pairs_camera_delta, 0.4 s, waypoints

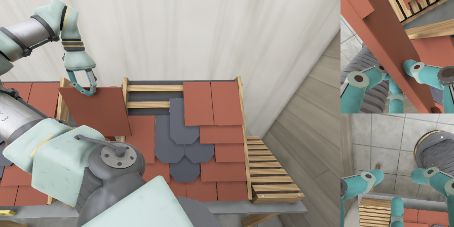R 510 417 -104, 0 79 62, -93 -22 29, 41, tips 0 -29 147, 25 14 147, -25 14 147. L -326 -88 493, 0 86 51, -1 -51 86, 5, tips 0 17 146, 4 -5 145, -6 -5 143. Base. Head 56 38. Camera 1548, 0 -79 -62

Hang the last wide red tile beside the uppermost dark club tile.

R: position x=+1 y=+1 z=+0 rotation rx=+0.1 ry=-0.1 rz=+0.1 grip=-1 index index_x=+0 index_y=+0 index_z=+0 middle middle_x=-1 middle_y=+0 middle_z=+0 | L: position x=+181 y=-6 z=+24 rotation rx=-4.2 ry=-0.1 rz=-0.3 grip=+20 thumb thumb_x=+0 thumb_y=-27 thumb_z=-17 index index_x=-29 index_y=+19 index_z=-28 middle middle_x=+25 middle_y=+17 middle_z=-23 | base forward=+0 left=+0 turn_left=+0.0 | head pan=-0.1 tilt=+0.0
